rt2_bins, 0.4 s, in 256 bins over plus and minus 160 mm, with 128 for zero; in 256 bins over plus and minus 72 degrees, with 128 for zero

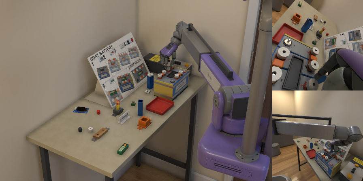R 558 -533 136, 1 -1 -100, 44 90 0, 7, tips 15 30 122, 15 66 123, 6 37 87, -9 31 78, -19 33 70. Base. Camera -220 1504 1245, 37 -78 -50, -90 -44 0

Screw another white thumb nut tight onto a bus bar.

0 128 127 127 127 128 125 255 129 133 126 129 123 127 129 126 125 128 127 125 129 127 124 128 128 128
